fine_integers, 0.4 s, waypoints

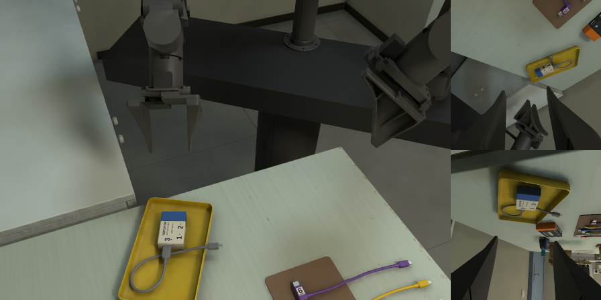R 414 -152 127, 72 25 -65, -32 95 1, 66. L 391 185 235, 19 -55 -81, 98 1 22, 48. Camera 930 117 690, -67 -22 -71, -30 95 0
41419,-15198,12703,-3624,22548,1821,6566,39138,18477,23528,18597,17540,-3386,4812

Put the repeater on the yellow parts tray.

done
